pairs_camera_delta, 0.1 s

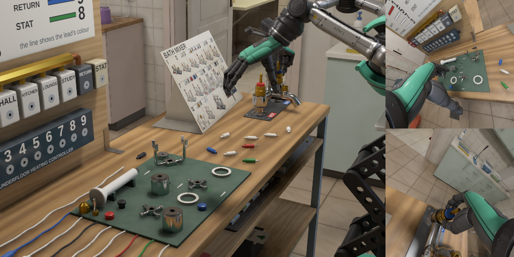R 330 -213 2006, 1 93 37, 60 -31 74, 30, tips 16 24 124, 24 69 125, 6 70 125, -10 43 56, -22 41 51. L 146 -98 1282, 0 93 37, 100 1 -2, 96, tips 15 12 123, 21 -106 124, 4 -106 125, -13 -107 122, -28 -104 102. Base. Camera 648, 0 -93 -36

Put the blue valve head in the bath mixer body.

R: position x=+0 y=-2 z=-1 rotation rx=-0.6 ry=-20.4 rz=-8.2 grip=+3 thumb thumb_x=+0 thumb_y=-1 thumb_z=+0 index index_x=+0 index_y=+2 index_z=+0 middle middle_x=+0 middle_y=+2 middle_z=+0 ring ring_x=+0 ring_y=+0 ring_z=+0 little little_x=+1 little_y=-1 little_z=+1 | L: position x=+0 y=-1 z=+0 | base forward=+0 left=+0 turn_left=+0.0
